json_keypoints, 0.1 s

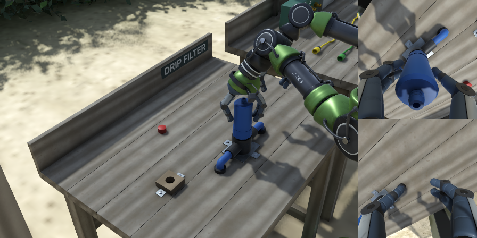R 484 -4 130, 0 0 -100, -34 -94 0, 54, tips 0 -36 146, 12 34 147, -12 35 147. L 432 197 133, -1 -1 -100, 58 81 -1, 56, tips 0 37 145, 12 -36 147, -12 -36 146. Camera -215 913 847, 64 -48 -60, -63 -78 -6
{"right": {"points": [484.1, -3.5, 249.5, 496.7, 30.8, 129.5, 471.5, -38.4, 129.6], "thumb": [0.0, -36.2, 145.9], "index": [11.5, 34.4, 146.5], "middle": [-11.5, 34.7, 146.7]}, "left": {"points": [433.0, 198.1, 252.7, 454.4, 227.7, 132.3, 410.3, 166.1, 133.1], "thumb": [0.0, 36.7, 144.9], "index": [11.5, -36.3, 146.6], "middle": [-11.5, -36.0, 146.4]}}

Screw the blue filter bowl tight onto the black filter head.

{"right": {"points": [484.0, -3.4, 249.5, 496.7, 31.0, 129.4, 471.4, -38.3, 129.6], "thumb": [0.0, -36.1, 146.0], "index": [11.5, 34.7, 146.5], "middle": [-11.5, 34.9, 146.7]}, "left": {"points": [433.4, 197.5, 254.0, 435.8, 228.9, 133.9, 431.3, 165.4, 134.1], "thumb": [0.0, 31.7, 145.9], "index": [11.5, -26.2, 146.6], "middle": [-11.5, -25.9, 146.4]}}
